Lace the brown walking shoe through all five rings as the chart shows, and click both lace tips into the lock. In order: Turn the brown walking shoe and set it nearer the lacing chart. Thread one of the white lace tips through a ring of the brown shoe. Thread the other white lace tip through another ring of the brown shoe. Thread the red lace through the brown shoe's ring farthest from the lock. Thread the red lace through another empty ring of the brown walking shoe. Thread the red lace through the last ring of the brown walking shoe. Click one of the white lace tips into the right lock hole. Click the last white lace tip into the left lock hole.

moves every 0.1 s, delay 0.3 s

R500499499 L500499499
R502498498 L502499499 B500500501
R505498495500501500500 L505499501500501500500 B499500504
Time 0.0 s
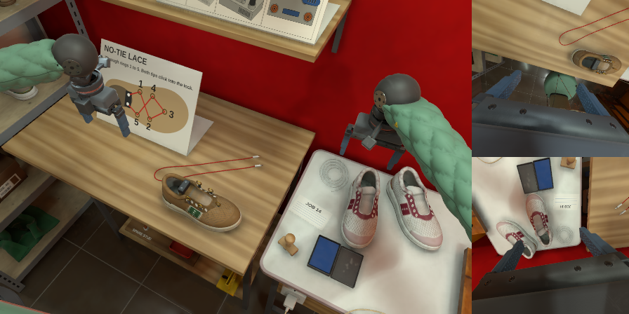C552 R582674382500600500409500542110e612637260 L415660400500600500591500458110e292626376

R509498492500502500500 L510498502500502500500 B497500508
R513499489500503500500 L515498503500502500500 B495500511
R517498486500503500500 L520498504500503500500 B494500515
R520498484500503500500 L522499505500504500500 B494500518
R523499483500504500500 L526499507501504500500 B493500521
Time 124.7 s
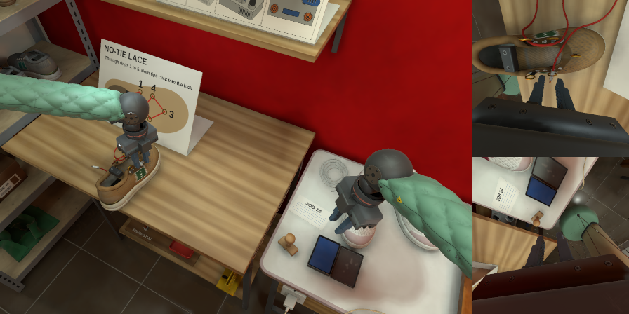C552 R559687342474597495520500402025e618616227 L424711407493599492568510572023e311616387

hold
hold
hold
hold
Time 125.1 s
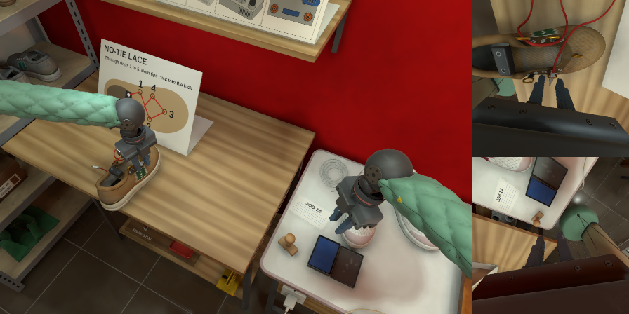C552 R559688342474597495520500402025e618616227 L424713407496600495569507572023e308618386

hold
L498499500500500500497
hold
hold
L499499499500500500497
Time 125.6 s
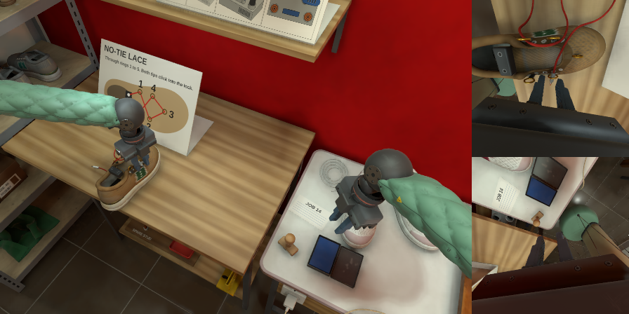C552 R559688342474597495520500402025e618616227 L424713407496600495569506572023e308618386

hold
L499499499500500500497
hold
L499499499500500500497
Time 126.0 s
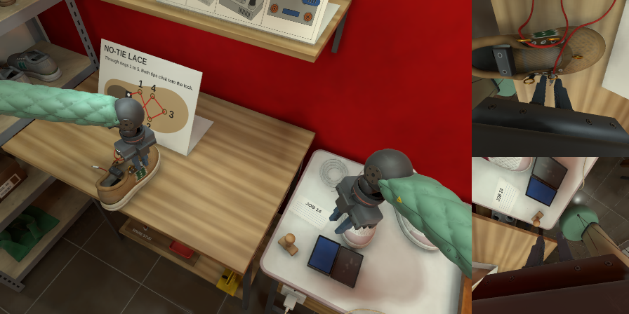C552 R559688342474597495520500402025e618616227 L424713407496600495569507572016e308618386

hold
L499499500500500500497
hold
L499498499500500500497
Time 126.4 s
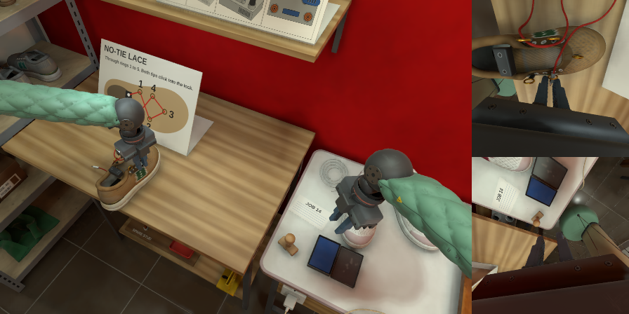C552 R559688342474597495520500402025e618616227 L424713407495600495569507572010e308618386

L499498499
hold
L499499499500500500507
L499499499
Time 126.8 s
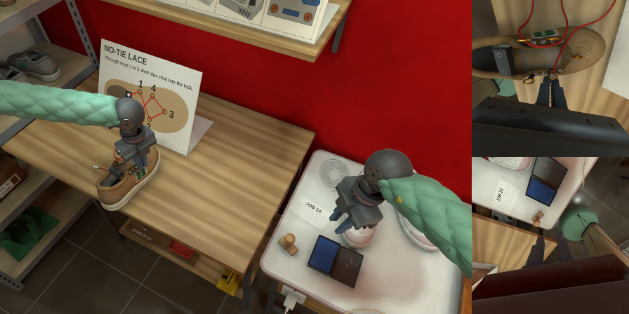C552 R559688342474597495520500402025e618616227 L424713407495600495569507572005e308618386

hold
hold
hold
hold
hold
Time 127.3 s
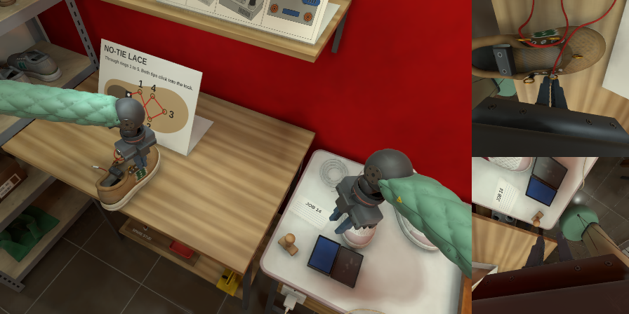C552 R559688342474597495520500402025e618616227 L424713407495600495569507572006e308618386

L500498499
L502499497e506500503
Re500496508 L504499495e508500504
L507500492e510500505
L510501489
L511503487
L513502486
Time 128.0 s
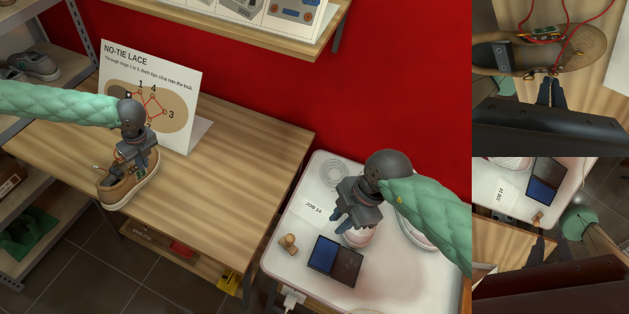C552 R559687342474597495520500402025e618617227 L425713406495600495569507572006e309618387

L514500485
L515500484
L518500484
L522500484500500499500e524504509
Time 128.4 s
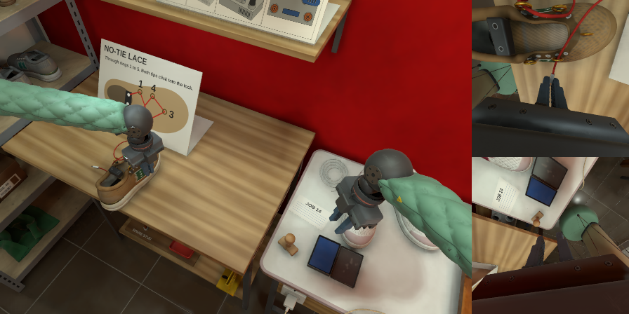C552 R559688342474597495520500402025e618615227 L430714401495600495569507572006e314618388

L529501488500499498500e530504511
L535502492500499498500
L540504494500499498500
L541504495500499498500
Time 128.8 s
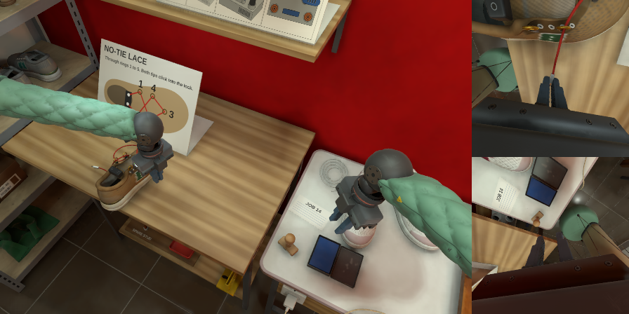C552 R559688342474597495520500402025e618615227 L439715395496600495569507572006e320619391

L541503495500499497500e540509509
Re500499508 L541503495500499497500e541508508
L541503495500499497500
L540503496500499497500
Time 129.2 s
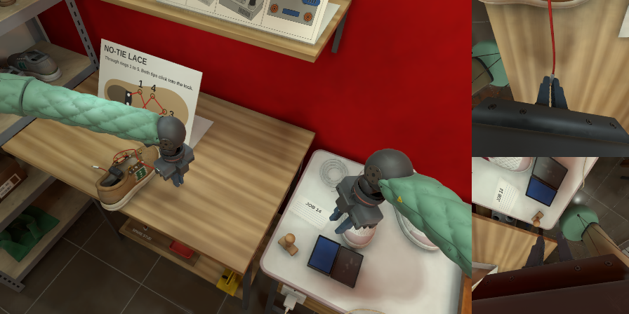C552 R559688342474597495520500402025e618615227 L456717393498600494568505573006e334622395

L541506495500499497500
L542504496500499497500e542510503
L541503496500499497500
L541503496
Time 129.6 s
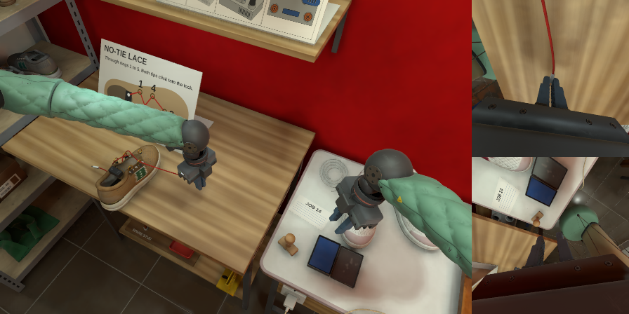C552 R559688342474597495520500402025e618615227 L473719391502600494567503574006e349625398

L539503496501499498500
L537503496501499497500
L530502496500499497500e530509498
L520501497
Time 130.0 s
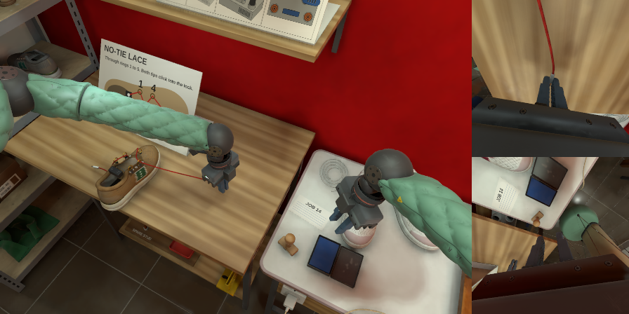C552 R559688342474597495520500402025e618616227 L490721390504600494566502575006e365629398

L510499499
hold
hold
hold
